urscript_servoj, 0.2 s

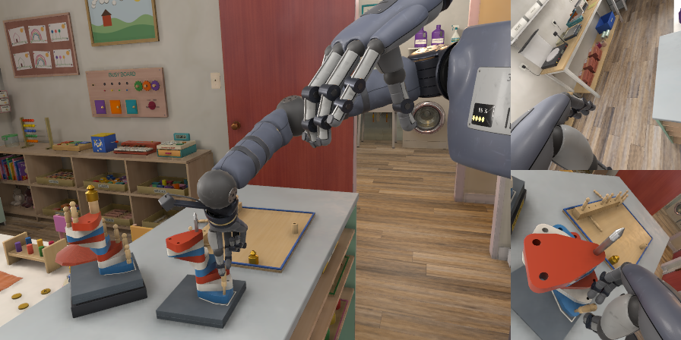R joints 75 22 -96 60 69 -101 153, 593 -237 110, 4 9 -100, -37 -92 -10, 20, tips 15 31 124, 24 66 125, 6 65 125, -10 42 57, -22 41 53. L joints 97 47 -67 113 72 -98 61, 518 177 466, 0 0 -100, -100 0 0, 96, tips 15 12 123, 21 -106 124, 4 -106 125, -13 -107 122, -28 -104 102. Torso joints 793. Base. Camera 760 546 541, -30 -92 -26, -95 32 -5
servoj([1.3005, 0.3765, -1.6741, 1.0495, 1.1967, -1.7594, 2.6767]) # right
rq_move(202) # right
set_thumb([0.015, 0.031, 0.124]) # right
set_index([0.024, 0.066, 0.125]) # right
set_middle([0.006, 0.065, 0.125]) # right
set_ring([-0.010, 0.042, 0.057]) # right
set_little([-0.022, 0.041, 0.053]) # right
servoj([1.6968, 0.8201, -1.1657, 1.9802, 1.2562, -1.7134, 1.0673]) # left
rq_move(0) # left
set_thumb([0.015, 0.012, 0.123]) # left
set_index([0.021, -0.106, 0.124]) # left
set_middle([0.004, -0.106, 0.125]) # left
set_ring([-0.013, -0.107, 0.122]) # left
set_little([-0.028, -0.104, 0.102]) # left
set_torso([0.793])
set_base([0.000, 0.000, 0.0000])

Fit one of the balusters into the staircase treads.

servoj([1.3005, 0.3766, -1.6738, 1.0511, 1.1977, -1.7612, 2.6767]) # right
rq_move(179) # right
set_thumb([0.015, 0.025, 0.124]) # right
set_index([0.023, 0.070, 0.125]) # right
set_middle([0.006, 0.070, 0.125]) # right
set_ring([-0.010, 0.041, 0.061]) # right
set_little([-0.022, 0.040, 0.057]) # right
servoj([1.6968, 0.8198, -1.1661, 1.9813, 1.2557, -1.7141, 1.0683]) # left
